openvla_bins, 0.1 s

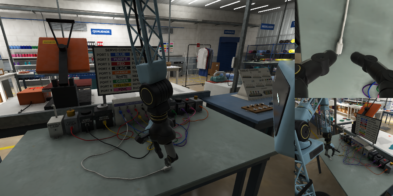R 66 234 563, 13 92 38, -49 -27 83, 23, tips 0 -24 176, 30 125 157, 0 22 178, -30 125 157. Camera 451, -1 -95 -30

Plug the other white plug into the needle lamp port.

130 133 128 128 128 128 40 128 128 128 128 128 128 128 128 128 128 128 128
